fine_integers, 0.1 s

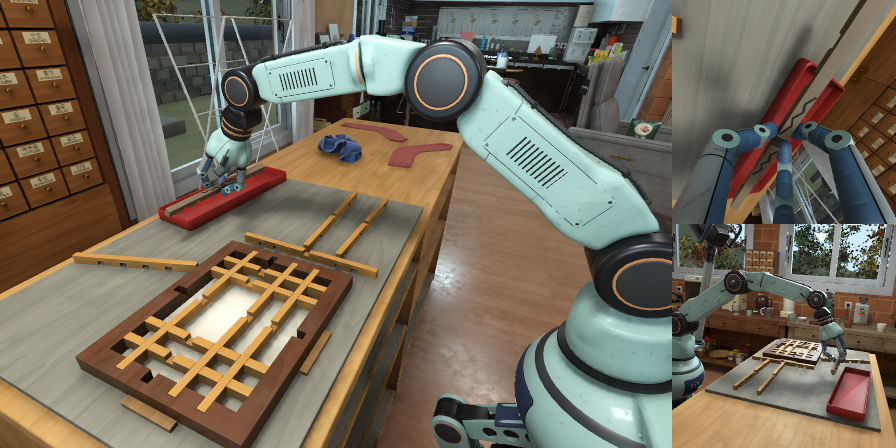R 731 -12 948, 46 -5 -89, 89 -5 46, 14, tips 0 -17 146, 12 7 145, -12 8 145. Base. Camera 190 555 1275, 35 -80 -49, -91 -42 3
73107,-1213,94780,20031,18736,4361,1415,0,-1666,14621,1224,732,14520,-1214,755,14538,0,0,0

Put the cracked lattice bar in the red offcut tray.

77003,-5826,95228,19484,18052,5170,2,0,-1137,14426,1076,439,14414,-1113,356,14438,-4,3,0
